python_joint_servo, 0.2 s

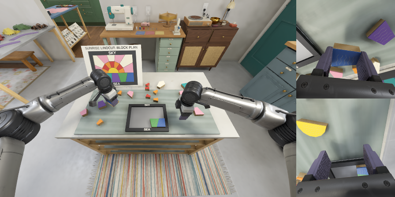R joints 88 42 -93 102 88 -85 -30, 528 -193 823, 0 0 -100, -100 -1 0, 70. L joints 85 38 -87 85 86 -90 10, 600 223 836, 0 0 -100, 59 81 0, 52. Torso joints 255. Base. Head 0 52. Camera 236 0 1318, 62 0 -78, 0 -100 0
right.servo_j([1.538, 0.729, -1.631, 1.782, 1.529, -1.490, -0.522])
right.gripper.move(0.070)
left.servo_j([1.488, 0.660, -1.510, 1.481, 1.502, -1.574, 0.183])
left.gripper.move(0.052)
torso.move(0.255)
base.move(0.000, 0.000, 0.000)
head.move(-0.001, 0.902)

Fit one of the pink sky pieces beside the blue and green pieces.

right.servo_j([1.525, 0.801, -1.626, 1.729, 1.521, -1.490, -0.654])
left.servo_j([1.480, 0.650, -1.518, 1.587, 1.497, -1.570, 0.126])
left.gripper.move(0.046)
torso.move(0.260)
